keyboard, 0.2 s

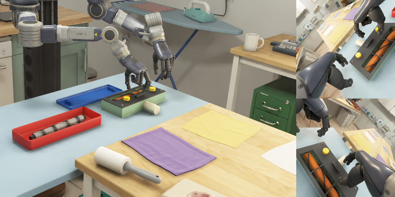R 0 673 1727, 2 100 1, 95 -2 -31, 50, tips 15 14 125, 24 79 125, 6 79 125, -10 40 64, -22 39 59. L 98 664 1882, 1 100 0, -48 0 88, 50, tips 15 -15 124, 24 -79 126, 6 -79 125, -10 -40 66, -21 -39 59. Base. Camera 768, 3 38 92, 100 -7 0

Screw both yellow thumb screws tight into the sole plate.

R> a9 f1 s11 q15 L> a7 f2 s18 q14
